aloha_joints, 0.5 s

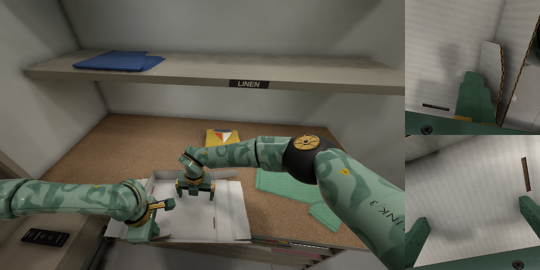R joints 89 -8 -120 66 -105 71 -125, 458 64 15, 0 0 -100, -1 -100 0, 109. L joints 65 53 -95 129 81 -84 19, 318 175 28, 2 -14 -99, -100 -9 -1, 0. Torso joints 337. Base. Head 6 40. Camera 150 8 583, 76 7 -64, 10 -100 0
[1.141, 0.932, -1.661, 2.243, 1.405, -1.464, 0.328, 0.00, 1.555, -0.146, -2.091, 1.144, -1.833, 1.248, -2.173, 0.99, 0.337, 0.000, 0.000, 0.000, 0.098, 0.701]

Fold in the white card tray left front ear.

[1.217, 0.967, -1.648, 2.196, 1.527, -1.524, 0.254, 0.00, 1.547, -0.153, -2.098, 1.128, -1.836, 1.248, -2.169, 0.99, 0.337, 0.000, 0.000, 0.000, 0.098, 0.701]
